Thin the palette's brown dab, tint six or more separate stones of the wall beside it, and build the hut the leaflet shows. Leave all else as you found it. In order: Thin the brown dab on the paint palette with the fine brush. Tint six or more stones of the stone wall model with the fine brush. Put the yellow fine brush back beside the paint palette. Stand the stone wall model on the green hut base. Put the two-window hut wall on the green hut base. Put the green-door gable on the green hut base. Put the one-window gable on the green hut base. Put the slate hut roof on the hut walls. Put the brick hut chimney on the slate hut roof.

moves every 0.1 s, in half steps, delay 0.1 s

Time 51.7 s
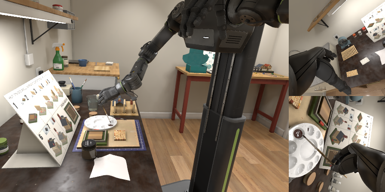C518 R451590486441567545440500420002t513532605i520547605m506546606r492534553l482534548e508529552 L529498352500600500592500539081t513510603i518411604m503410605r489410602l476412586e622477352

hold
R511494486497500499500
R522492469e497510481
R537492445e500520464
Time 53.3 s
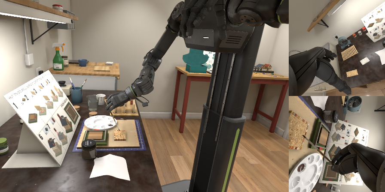C518 R465589465441567545439500420002t513532605i520547605m506546606r492534553l482534548e514540536 L529498351500600500592500539081t513510603i518411604m503410605r489410602l476412586e622477352

R513522518501500502500e533514508
R513526518
R509522513
R504514507
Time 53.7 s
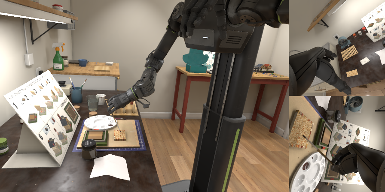C518 R467592467441567545439500420002t513532605i520547605m506546606r492534553l482534548e518542537 L529498351500600500592500539081t513510603i518411604m503410605r489410602l476412586e622477352

hold
R500502504
R501500506
hold
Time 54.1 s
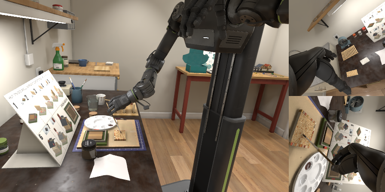C518 R467593467441567545439500420002t513532605i520547605m506546606r492534553l482534548e519542538 L529498351500600500592500539081t513510603i518411604m503410605r489410602l476412586e622477352

R504498504
R503498501
R504498498
R501500497
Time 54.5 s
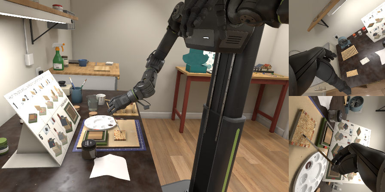C518 R467593467441567545439500420002t513532605i520547605m506546606r492534553l482534548e519542538 L529498351500600500592500539081t513510603i518411604m503410605r489410602l476412586e622477352

R500500500
R499500503
R501498506
R501494506
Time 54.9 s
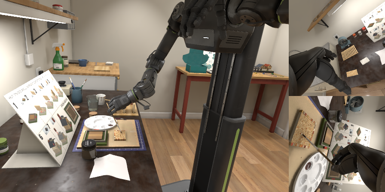C518 R467593467441567545439500420002t513532605i520547605m506546606r492534553l482534548e519542537 L529498351500600500592500539081t513510603i518411604m503410605r489410602l476412586e622477352

R501490506
R499490512
R497494517
R497502517
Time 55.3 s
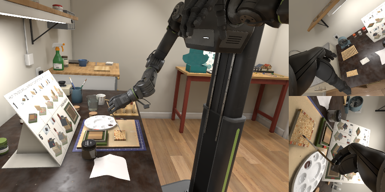C518 R467592468441567545440500420002t513532605i520547605m506546606r492534553l482534548e519541539 L529498351500600500592500539081t513510603i518411604m503410605r489410602l476412586e622477352

R499508512
R501508506
hold
R502502504
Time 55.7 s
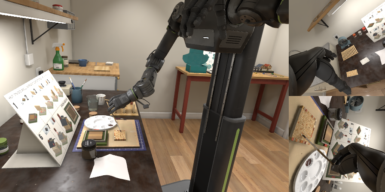C518 R467593469441567545439500420002t513532605i520547605m506546606r492534553l482534548e519541540 L529498351500600500592500539081t513510603i518411604m503410605r489410602l476412586e622477352

R501500506
hold
R502500504
R503500501
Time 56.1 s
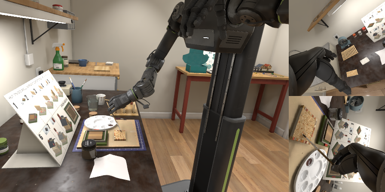C518 R467593470441567545439500420002t513532605i520547605m506546606r492534553l482534548e519541540 L529498351500600500592500539081t513510603i518411604m503410605r489410602l476412586e622477352

R504500498
R502498499
hold
R499498503
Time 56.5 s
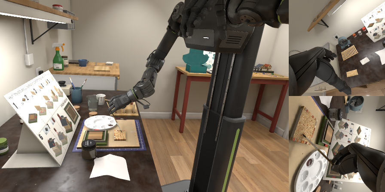C518 R467593469441567545439500420002t513532605i520547605m506546606r492534553l482534548e519541540 L529498351500600500592500539081t513510603i518411604m503410605r489410602l476412586e622477352

R500498504
R501494506
R503490505
R511492508
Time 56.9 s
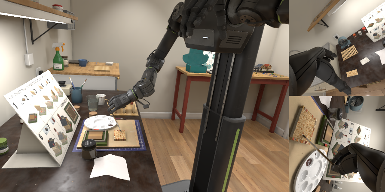C518 R467593470441567545439500420002t513532605i520547605m506546606r492534553l482534548e519541540 L529498351500600500592500539081t513510603i518411604m503410605r489410602l476412586e622477352

R519496511e518504509
R519502511e526508507
R513506507e526510503
R507508505
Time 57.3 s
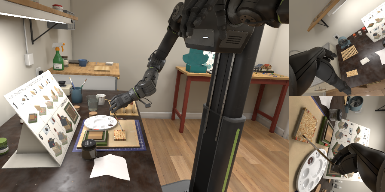C518 R469593471441567545440500420002t513532605i520547605m506546606r492534553l482534548e522542541 L529498351500600500592500539081t513510603i518411604m503410605r489410602l476412586e622477352

hold
R500502504
R501500506
hold
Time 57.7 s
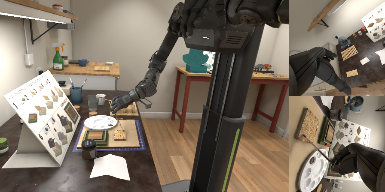C518 R469593471441567545439500420002t513532605i520547605m506546606r492534553l482534548e523542541 L529498351500600500592500539081t513510603i518411604m503410605r489410602l476412586e622477352

hold
R503498501
R504500498
R503500496
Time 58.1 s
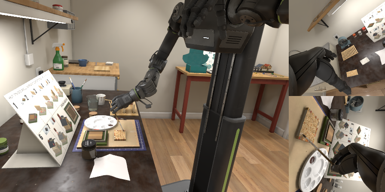C518 R470593471441567545439500420002t513532605i520547605m506546606r492534553l482534548e523542542 L529498351500600500592500539081t513510603i518411604m503410605r489410602l476412586e622477352

R500500500
hold
R501498506
R501494506
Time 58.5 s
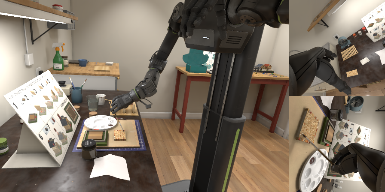C518 R470593471441567545439500420002t513532605i520547605m506546606r492534553l482534548e523542541 L529498351500600500592500539081t513510603i518411604m503410605r489410602l476412586e622477352

R501490506
hold
R501494502
hold
